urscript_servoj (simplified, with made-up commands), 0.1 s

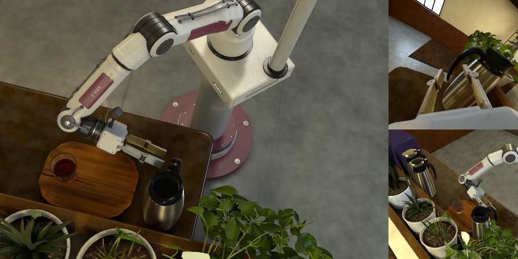R joints -7 59 67 -119 -107 4, 499 290 199, -61 77 -21, 50 57 66, 56. Camera 849 749 1679, -30 -29 -91, -84 53 10
servoj([-0.1183, 1.0314, 1.1739, -2.0836, -1.8636, 0.0653])
rq_move(156)

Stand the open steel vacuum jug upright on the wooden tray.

servoj([-0.1722, 0.9969, 1.2752, -2.0635, -1.7950, 0.0240])
